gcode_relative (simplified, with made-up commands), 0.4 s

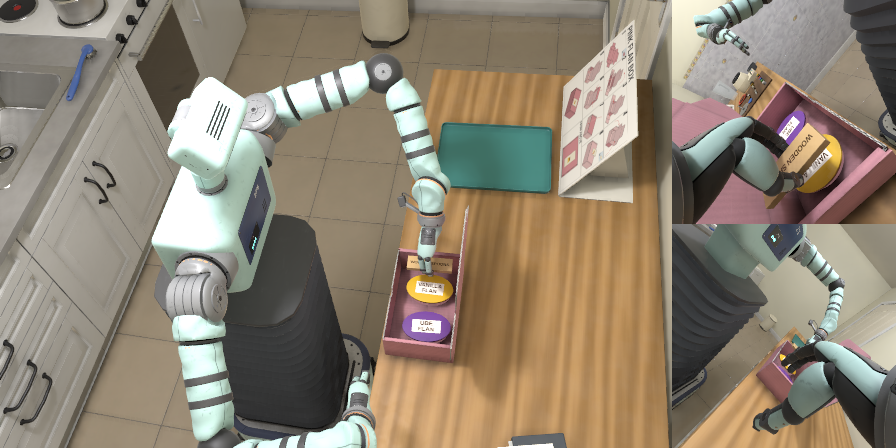R 361 -323 1052, -2 26 -97, -8 96 26, 69, tips 12 -2 104, 18 80 106, 3 80 105. L 448 75 970, 8 0 -100, 0 100 0, 29, tips 11 -18 104, 16 -59 105, 3 -59 105. Base. Camera 601 -829 2454, -22 54 -81, 97 20 -13

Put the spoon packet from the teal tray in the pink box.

T2 G91 G1 X1.1 Y-17.6 Z-58.0 A0.0 B0.0 C0.0 S14.0
